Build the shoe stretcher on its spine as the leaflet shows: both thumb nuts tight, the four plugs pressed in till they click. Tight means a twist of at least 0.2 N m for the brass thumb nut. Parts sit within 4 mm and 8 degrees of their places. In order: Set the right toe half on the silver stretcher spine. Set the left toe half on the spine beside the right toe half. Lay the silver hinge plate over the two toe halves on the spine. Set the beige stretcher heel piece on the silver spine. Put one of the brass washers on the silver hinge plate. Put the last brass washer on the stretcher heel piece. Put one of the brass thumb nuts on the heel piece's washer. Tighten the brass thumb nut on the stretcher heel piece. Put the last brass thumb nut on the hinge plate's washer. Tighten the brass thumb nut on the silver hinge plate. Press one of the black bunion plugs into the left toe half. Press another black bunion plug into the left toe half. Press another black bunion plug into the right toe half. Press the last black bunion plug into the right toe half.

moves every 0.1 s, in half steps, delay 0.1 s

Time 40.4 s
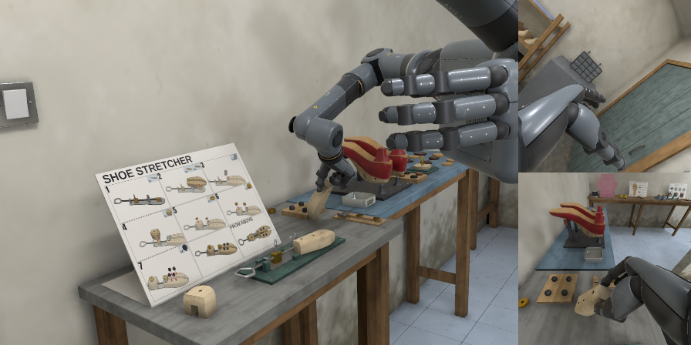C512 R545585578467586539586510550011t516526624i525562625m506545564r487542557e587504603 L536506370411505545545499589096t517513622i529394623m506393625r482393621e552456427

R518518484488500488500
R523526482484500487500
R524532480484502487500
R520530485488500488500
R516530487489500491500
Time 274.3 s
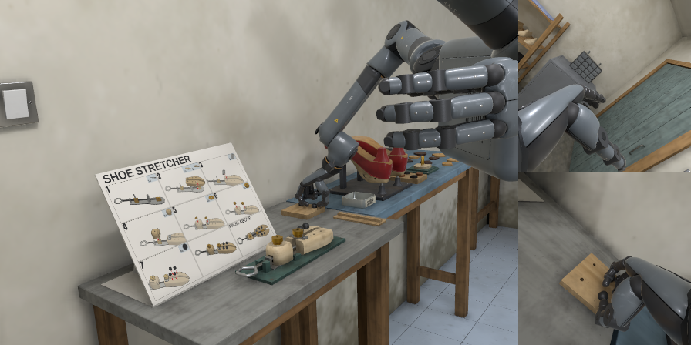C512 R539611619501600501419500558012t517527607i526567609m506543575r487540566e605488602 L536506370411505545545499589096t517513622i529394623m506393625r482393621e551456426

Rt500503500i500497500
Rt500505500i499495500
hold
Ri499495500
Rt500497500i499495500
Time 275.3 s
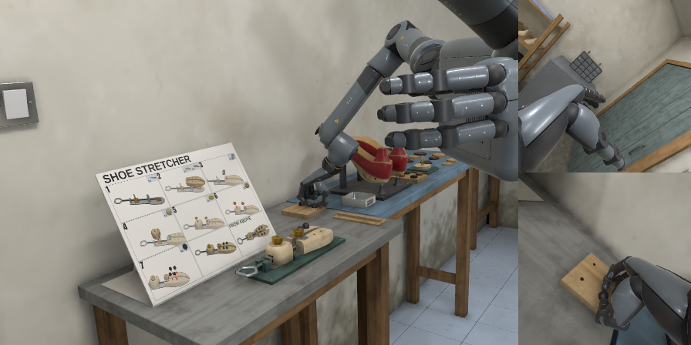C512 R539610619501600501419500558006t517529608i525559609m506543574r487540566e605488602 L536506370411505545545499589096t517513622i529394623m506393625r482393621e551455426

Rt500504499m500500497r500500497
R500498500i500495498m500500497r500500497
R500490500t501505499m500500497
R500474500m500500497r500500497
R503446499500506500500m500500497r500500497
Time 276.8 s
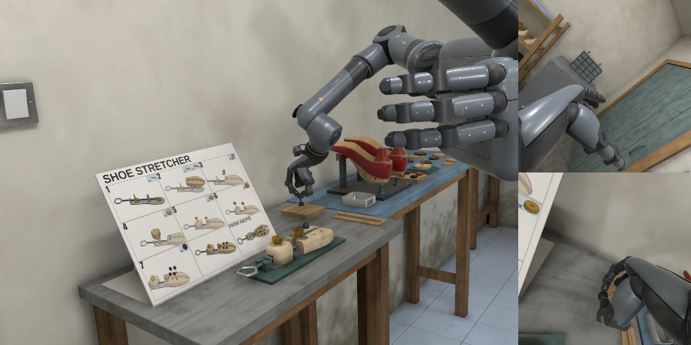C512 R526591580500600500455500589005t516530608i525558609m506545563r486542557e594491602 L536506370411505545545499589096t517513622i529394623m506393625r482393621e551455426

R528508384501530498500
R536514387499530497500
R532518396500530500500
R523528425500524500500
R513532454499518497500
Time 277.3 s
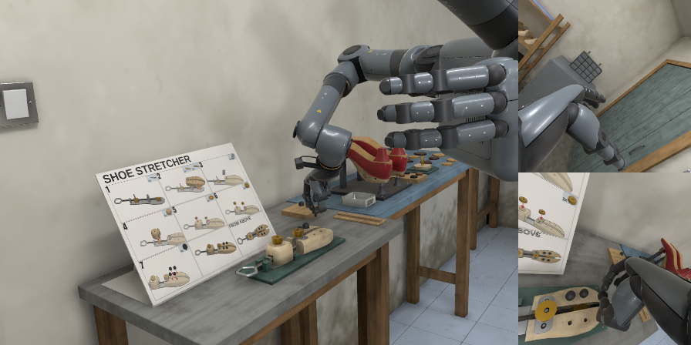C512 R533593550499600500482500598005t516530608i525558609m506545563r486543556e567503595 L536506370411505545545499589096t517513622i529394623m506393625r482393621e551456426

R508522482499510497500
R502508496t502508497i499492496
Rt502507497i499493496
Rt502504498i500496497
hold
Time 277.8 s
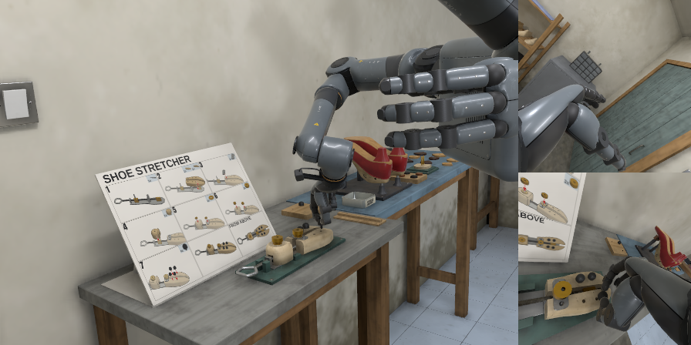C512 R535598544500600500491500600005t517530608i525558609m506545563r486543556e560509591 L536506370411505545545499589096t517513622i529394623m506393625r482393621e551456426

Rm500500501r500500501
Ri500496498
hold
hold
R500502500503500499500
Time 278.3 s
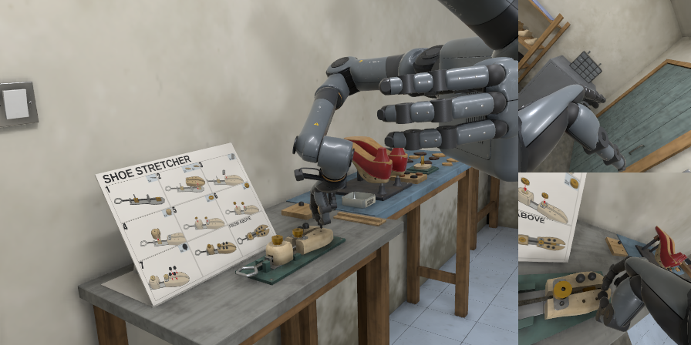C512 R535598544500600500491500600005t517530607i525558609m506545564r486543557e560509591 L536506370411505545545499589096t517513622i529394623m506393625r482393621e551456426

R498504499507500499500
R498506499508500497500
R498508499
R500510500
R501508503
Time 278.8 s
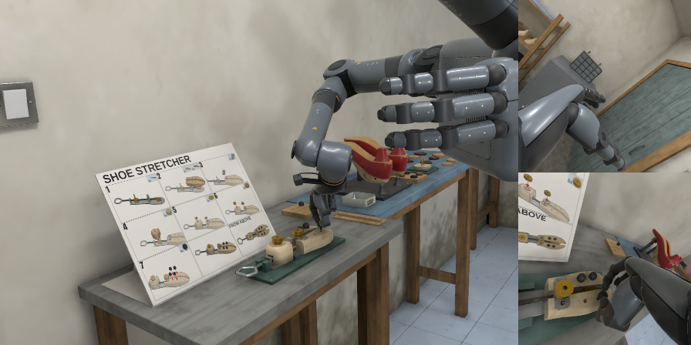C512 R535599544502600504491496599005t517530607i525558609m506545564r486543557e558511589 L536506370411505545545499589096t517513622i529394623m506393625r482393621e551456426

R500506500
R500504500i500495498
Rt500504499
Rt501505499
Rt501506498i500494497m500500499
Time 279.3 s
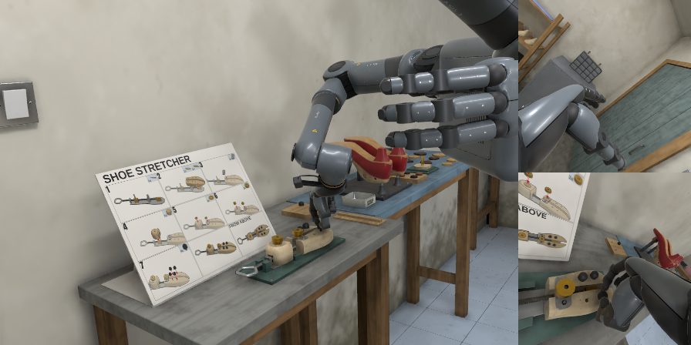C512 R535600544502600504491496599005t517530607i525558609m506545564r486543557e558511589 L536506370411505545545499589096t517513622i529394623m506393625r482393621e551456426

R502504501t501508497i499493496
R502508501t501509497i499492496r500500499
R500510500i499491495
R500510500
R502510501
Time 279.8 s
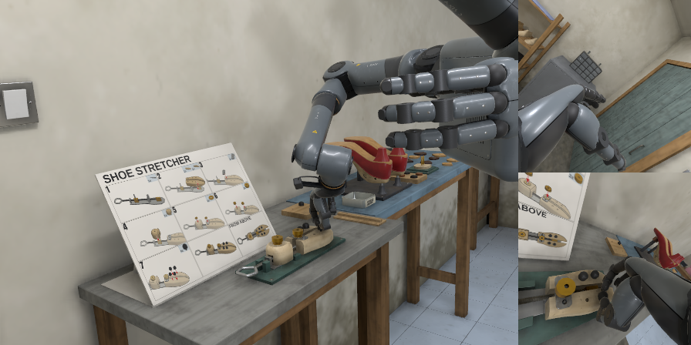C512 R535601544502600504491496599005t516530607i525558609m506545563r486543556e558512589 L536506370411505545545499589096t517513622i529394623m506393625r482393621e551456426

R502512501
R502512501
R500512500
R500512500
R502512501
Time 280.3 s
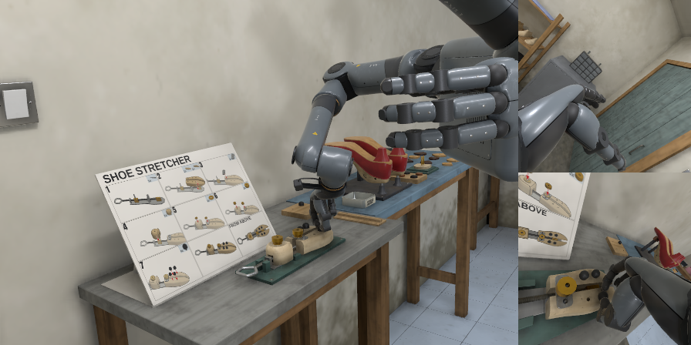C512 R535602544502600504491496599005t516530607i525558609m506545563r486543556e558512588 L536506370411505545545499589096t517513622i529394623m506393625r482393621e551456426

R502510501t503510496
R502512501
hold
R502514501
hold
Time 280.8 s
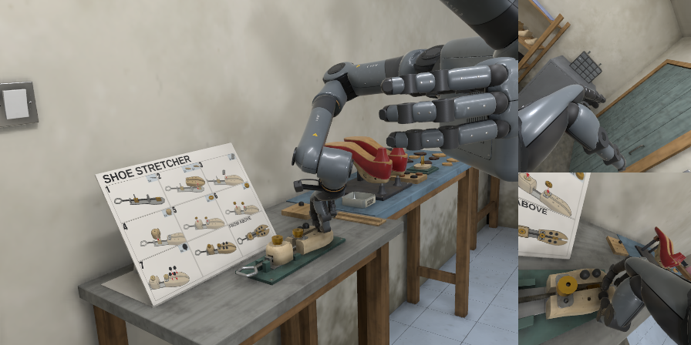C512 R535603544501600504491496599005t516530607i525558608m506545563r486543556e558513588 L536506370411505545545499589096t517513622i529394623m506393625r482393621e551456426

R501514503
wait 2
R501510503t501505499i499495498
R501508503t500500501i500499500
R499504502t500499500i500501500
R499500502t500498500i500502500
R501488503t500497500i500503500
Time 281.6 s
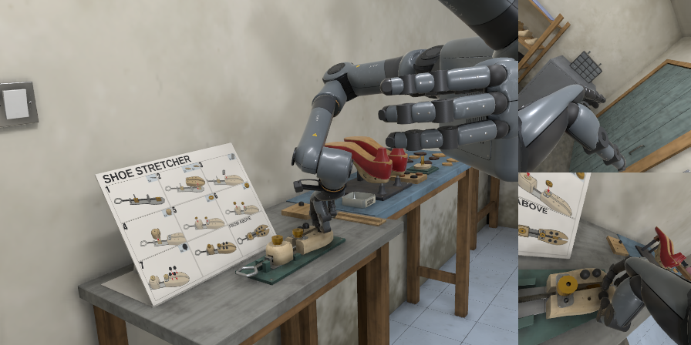C512 R535603544502600504491496599005t516530606i525559608m506545563r486543556e558513588 L536506370411505545545499589096t517513622i529394623m506393625r482393621e551456426

R502474501t500497500i500503500
R501464498i500504500m500499503r500499503
R499462502t501501501m500500506r500499505
R496466520499498502500m500501507r500499505
R493472543t501501501i500502501m500500506r500499505
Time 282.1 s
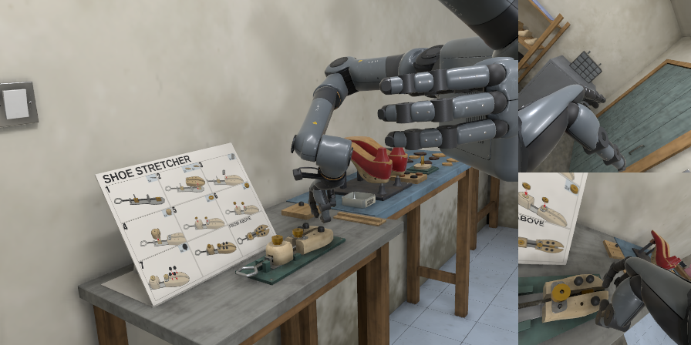C512 R535595545502600504490496599010t516527607i525564608m506544567r487542560e559509590 L536506370411505545545499589096t517513622i529394623m506393625r482393621e551456426

R487482575497498501500m500500505r500499505
R481488601t500499500i500501500m500499504r500499505
R480492613497496501500
R481494616497496501500i500501500
R484496617497498501500m500500501
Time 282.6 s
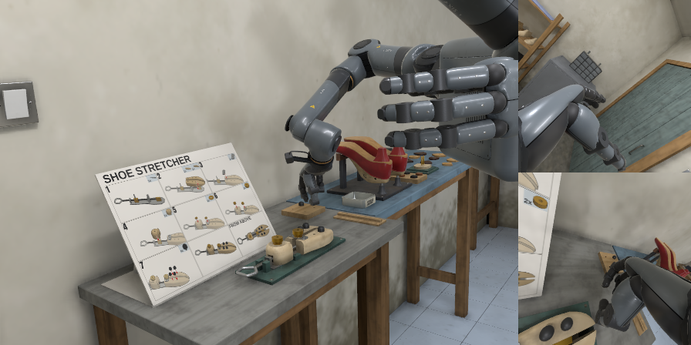C512 R530591569501600502488499599011t517527607i526565609m506544574r487540566e577498599 L536506370411505545545499589096t517513622i529394623m506393625r482393621e551456426

R487498616497498501500
R491502616499496502500
R496504616t500499500
R504506617499498502500
R507510616499496502500
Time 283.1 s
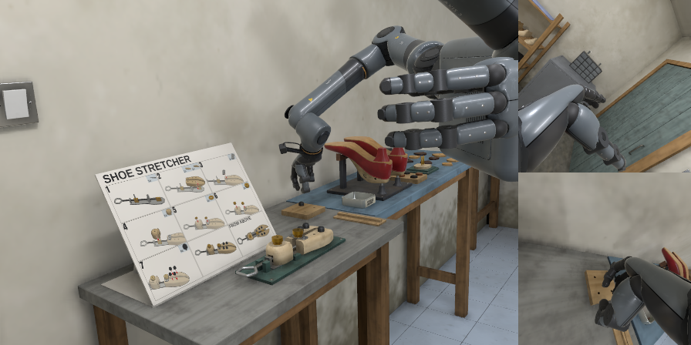C512 R528592600500600500485500599012t517527607i526566609m506544575r487540567e595490602 L536506370411505545545499589096t517513622i529394623m506393625r482393621e551456426

R509516611
R511522601502498501500i500501500
R508528573502498501500
R502530540
R500522515
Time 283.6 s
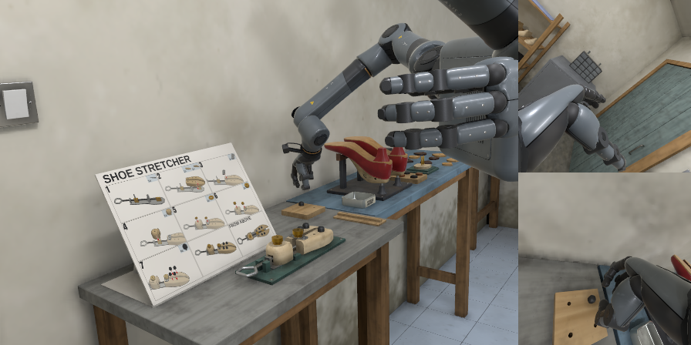C512 R530597626500600500483500598012t517526607i526567609m506544575r487540567e600489602 L536506370411505545545499589096t517513622i529394623m506393625r482393621e551456426

hold
hold
hold
hold
hold
R500524500501498498500
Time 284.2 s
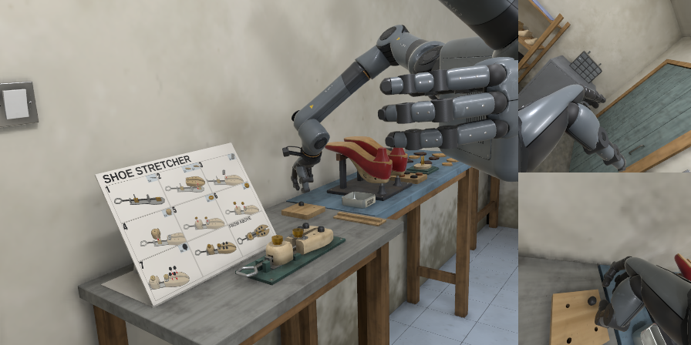C512 R530599627500600500483500598012t517526607i526567609m506544575r487540567e599490603 L536506370411505545545499589096t517513622i529394623m506393625r482393621e551456426

R501548498502498496500
R499554497
R498544499e470518500
R500524500
hold
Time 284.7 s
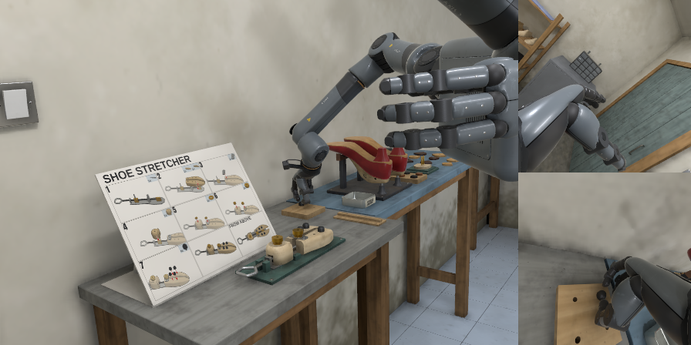C512 R530610627502600500482500598012t517526607i526567609m506544575r487540567e593495603 L536506370411505545545499589096t517513622i529394623m506393625r482393621e551455426

R503500499
Rt501503500i500497500
Rt500505500i499495500
hold
Ri500495500
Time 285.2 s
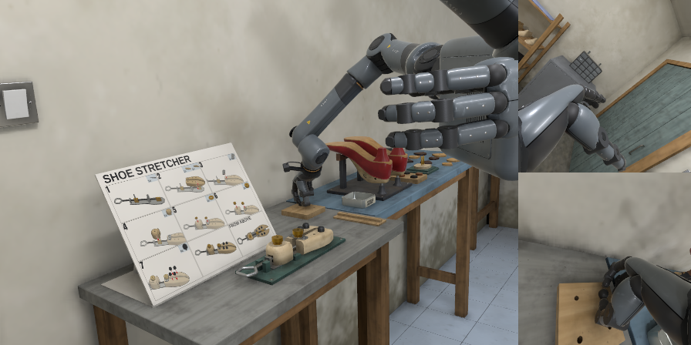C512 R530610627502600501482500598009t517529607i526564609m506544575r487540567e592495603 L536506370411505545545499589096t517513622i529394623m506393625r482393621e551455426

Rt500501500i499495500
Rt500497500i500499500
Rt501500499i500497498m500500499r500500499
Rt501504497i499495496m500500497r500500497
Rt501505498
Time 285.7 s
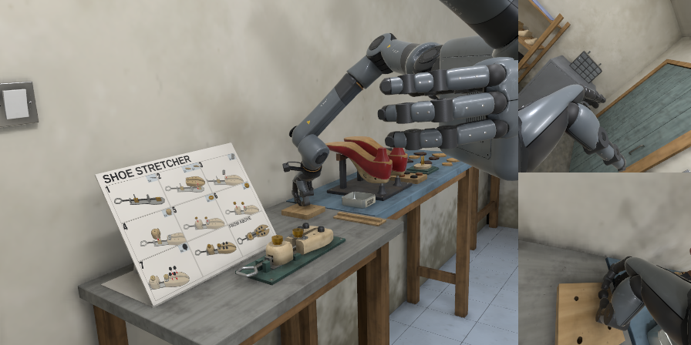C512 R530610627502600501482500598006t517529607i525560609m506544575r487540566e592495603 L536506370411505545545499589096t517513622i529394623m506393625r482393621e551455426

Ri500495498m500500497r500500497
Rm500500497r500500497
Rm500500497
Rt501504499i500494498m500500497r500500497
R500498500t501505499m500500497r500500497
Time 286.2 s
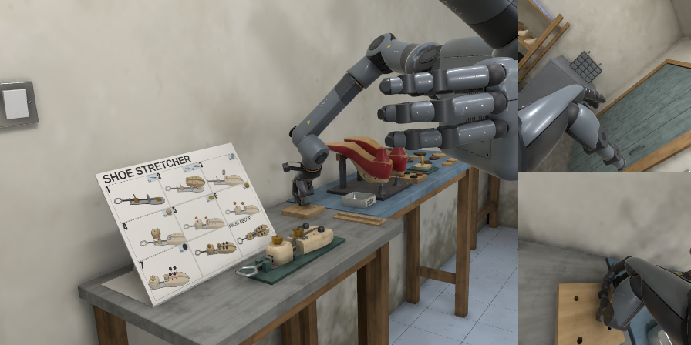C512 R530610627502600501482500598004t517531607i525559609m506544570r487541562e592495603 L536506370411505545545499589096t517513622i529394623m506393625r482393621e551455426

R500490500m500500497
R501474498t501506498i500493496m500500497r500501497
R501448498t501507498m500500497
R501426494i500492496
R497426462500502500500m500501498r500501499
